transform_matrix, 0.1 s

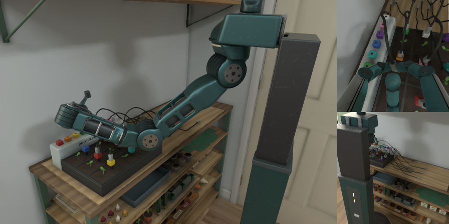R 556 152 1020, 11 -68 -72, -88 28 -39, 15, tips 0 -11 154, 13 8 150, 18 -11 99. Base. Camera -101 779 1476, 41 -82 -41, -89 -46 3
matrix: -0.466 -0.878 0.109 0.556 -0.679 0.275 -0.681 0.152 0.568 -0.391 -0.724 1.020; gripper: 0.015; thumb: 0.000 -0.011 0.154; index: 0.013 0.008 0.150; middle: 0.018 -0.011 0.099
base: 0.000 0.000 0.000

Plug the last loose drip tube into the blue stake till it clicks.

matrix: -0.470 -0.869 0.156 0.556 -0.658 0.227 -0.718 0.169 0.589 -0.440 -0.678 1.013; gripper: 0.001; thumb: 0.000 0.007 0.143; index: -0.010 -0.005 0.134; middle: 0.019 -0.010 0.099
